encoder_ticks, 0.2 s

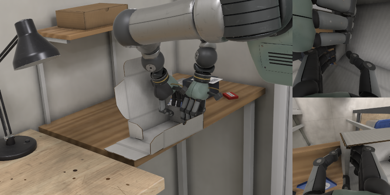R joints 84 44 -113 102 -51 -9 54, 518 -192 23, 13 18 -97, 0 98 18, 3, tips 0 -6 144, 23 15 145, 0 15 146, -23 14 146. L joints 81 0 -106 62 -44 10 62, 584 -168 65, 4 -49 -87, 7 87 -49, 26, tips 0 21 145, 23 -24 146, 0 -22 146, -23 -21 146. Torso joints 876. Base. Camera -353 1012 616, 64 -70 -32, -75 -66 -6
3006,2554,764,3204,1465,1942,2667,3,0,-6,144,23,15,145,0,15,146,-23,14,146,2968,2043,838,2751,1550,2162,2758,26,0,21,145,23,-24,146,0,-22,146,-23,-21,146,876,0,0,2048

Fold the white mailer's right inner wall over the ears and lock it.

3006,2552,764,3201,1465,1946,2666,0,0,5,138,23,8,143,0,7,143,-23,6,143,2961,2028,825,2730,1545,2157,2756,11,0,22,145,23,-15,147,0,-17,147,-23,-19,147,874,0,0,2048
